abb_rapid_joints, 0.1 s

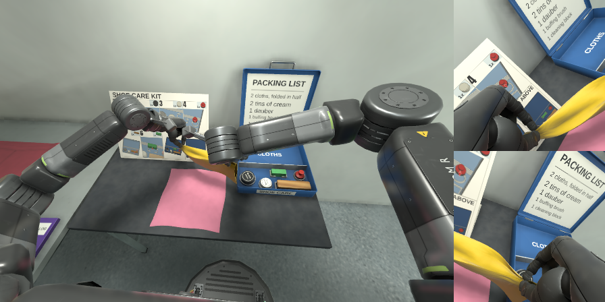R joints 95 9 -103 109 -123 93 -55, 424 27 180, 3 8 -100, 93 -37 0, 0, tips 16 39 123, 17 54 124, 6 45 63, -10 43 56, -22 42 51. L joints 50 51 -46 108 59 -71 25, 496 212 179, -4 -8 -100, -93 36 0, 0, tips 16 -38 123, 17 -52 124, 6 -45 62, -10 -43 56, -22 -42 51. Torso joints 342. Base. Head 5 48. Camera 76 7 632, 66 6 -75, 9 -100 0
T_ROB_R: MoveAbsJ [95.2,9.5,-103.3,108.8,-123.5,93.2,-55.0], vmax, fine, tool0;
T_ROB_R: g_MoveTo 0.0;
T_ROB_R: Set_thumb [15.6,39.2,123.2];
T_ROB_R: Set_index [16.6,54.4,123.7];
T_ROB_R: Set_middle [6.3,44.5,62.6];
T_ROB_R: Set_ring [-10.2,42.9,56.1];
T_ROB_R: Set_little [-22.0,42.0,51.0];
T_ROB_L: MoveAbsJ [50.3,51.0,-45.6,107.9,59.1,-71.2,24.7], vmax, fine, tool0;
T_ROB_L: g_MoveTo 0.0;
T_ROB_L: Set_thumb [15.6,-37.6,123.4];
T_ROB_L: Set_index [16.6,-52.4,124.3];
T_ROB_L: Set_middle [6.3,-44.9,62.5];
T_ROB_L: Set_ring [-10.0,-43.2,55.8];
T_ROB_L: Set_little [-21.8,-42.1,51.1];
Set_torso [342.1];
Set_base [0.0,0.0,0.0];
Set_head [4.9,48.0];

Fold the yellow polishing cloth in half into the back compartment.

T_ROB_R: MoveAbsJ [95.2,10.1,-103.4,109.0,-123.6,92.9,-55.1], vmax, fine, tool0;
T_ROB_R: Set_thumb [16.0,45.7,121.0];
T_ROB_R: Set_index [17.4,49.0,121.7];
T_ROB_R: Set_middle [6.2,44.7,62.7];
T_ROB_R: Set_ring [-10.4,43.2,56.0];
T_ROB_R: Set_little [-21.6,41.9,51.0];
T_ROB_L: MoveAbsJ [50.5,50.4,-45.8,107.8,58.8,-71.5,25.0], vmax, fine, tool0;
T_ROB_L: g_MoveTo 0.1;
T_ROB_L: Set_thumb [16.4,-46.6,120.4];
T_ROB_L: Set_index [17.8,-45.0,121.2];
T_ROB_L: Set_middle [6.3,-45.0,62.5];
T_ROB_L: Set_ring [-10.1,-42.9,55.8];
T_ROB_L: Set_little [-21.5,-42.1,51.1];
Set_base [-0.1,1.1,0.0];
